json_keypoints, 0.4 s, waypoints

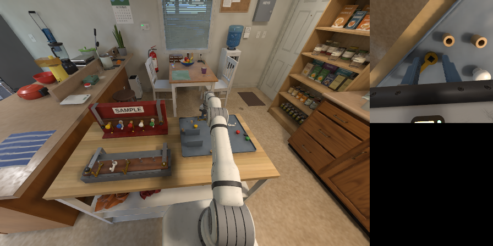R 803 -134 26, 1 0 -100, -66 -75 -1, 40. Base. Camera 4 140 731, 73 -9 -68, -12 -99 0
{"arm": {"points": [802.5, -134.8, 145.5, 823.1, -111.9, 25.7, 783.6, -156.5, 25.3]}, "base": [0.0, 0.0, 0.000]}

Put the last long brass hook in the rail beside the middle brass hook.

{"arm": {"points": [804.2, -133.7, 151.1, 824.8, -112.6, 31.1, 783.5, -155.8, 31.2]}, "base": [1.0, 0.0, 0.000]}
